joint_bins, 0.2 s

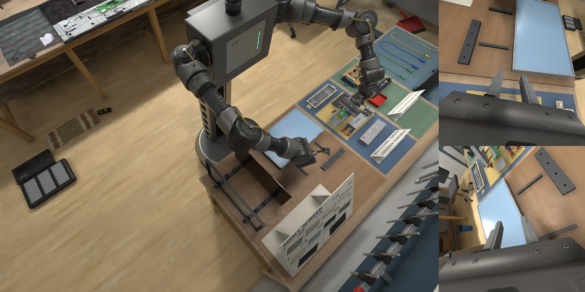R joints 85 9 -115 64 -31 38 -88, 579 31 138, -22 66 -72, 87 -19 -44, 38. L joints 86 42 -129 70 -20 48 -137, 571 294 97, -6 -71 -70, -100 8 0, 34. Torso joints 856. Base. Camera 689 -577 1121, -36 26 -90, 64 77 -3

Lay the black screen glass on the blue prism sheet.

135 154 140 171 124 86 150 98 128 128 128 128 128 128 128 80 128 128 128 128
